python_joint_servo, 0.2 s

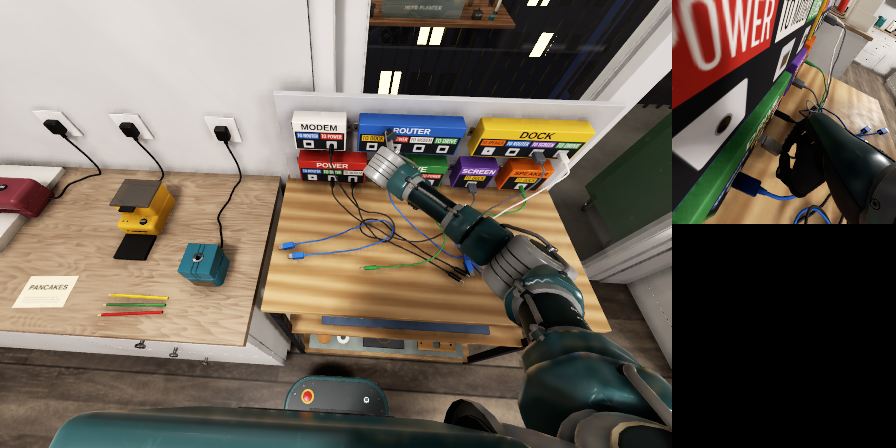R joints 49 25 -63 77 16 -101 135, 619 -178 44, 28 4 -96, 3 -100 -4, 0, tips 17 40 106, 19 55 108, 7 45 63, -10 43 56, -22 42 51. Torso joints 757. Base. Head 3 57. Camera 122 0 665, 54 3 -84, 5 -100 0
arm.servo_j([0.850, 0.428, -1.093, 1.342, 0.287, -1.762, 2.362])
arm.gripper.move(0.000)
arm.move_thumb(0.017, 0.040, 0.106)
arm.move_index(0.019, 0.055, 0.108)
arm.move_middle(0.007, 0.045, 0.063)
arm.move_ring(-0.010, 0.043, 0.056)
arm.move_little(-0.022, 0.042, 0.051)
torso.move(0.757)
base.move(0.000, 0.000, 0.000)
head.move(0.050, 1.001)

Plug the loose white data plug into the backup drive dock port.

arm.servo_j([0.847, 0.431, -1.091, 1.350, 0.285, -1.763, 2.364])
arm.move_thumb(0.019, 0.051, 0.100)
arm.move_index(0.021, 0.045, 0.102)
arm.move_ring(-0.011, 0.042, 0.056)
arm.move_little(-0.021, 0.041, 0.051)
head.move(0.048, 1.000)
